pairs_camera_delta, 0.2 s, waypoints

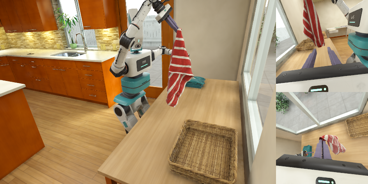R 267 -420 1150, 69 64 33, -53 76 -37, 3. L 392 -222 1584, -42 56 -72, -90 -12 43, 49. Base. Camera 1558, -8 -90 -42

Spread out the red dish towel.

R: position x=+5 y=+1 z=-1 rotation rx=-7.3 ry=-2.7 rz=-0.7 grip=+2 | L: position x=+0 y=+0 z=+0
